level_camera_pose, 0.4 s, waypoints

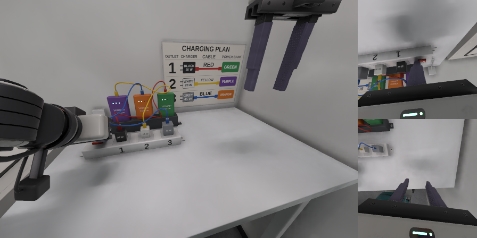R 191 48 269, 0 100 0, 100 0 6, 59. L -234 212 303, -18 63 75, -97 1 -24, 0. Base. Head -3 26. Camera 264, 0 44 90, 100 0 0
R548512317500600500600500506059 L442553326482563575403501476000 B500500500 E500500

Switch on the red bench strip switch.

R547512318500600499600500506059 L441553326482564574403500476000
